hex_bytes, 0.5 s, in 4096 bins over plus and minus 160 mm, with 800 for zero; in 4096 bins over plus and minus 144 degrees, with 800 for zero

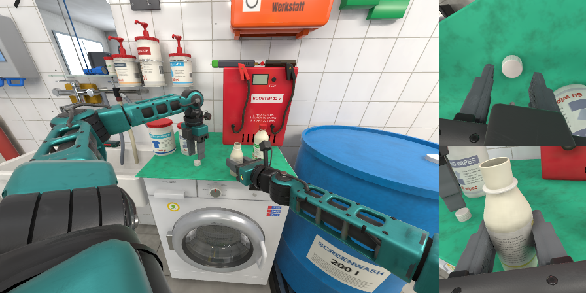R 57 280 452, -46 17 87, 89 0 46, 44. L -92 282 507, 0 100 0, -76 0 65, 44. Camera 338, 0 44 90, 100 0 0

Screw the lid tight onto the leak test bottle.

800800800800800800A088007FC995800800800885
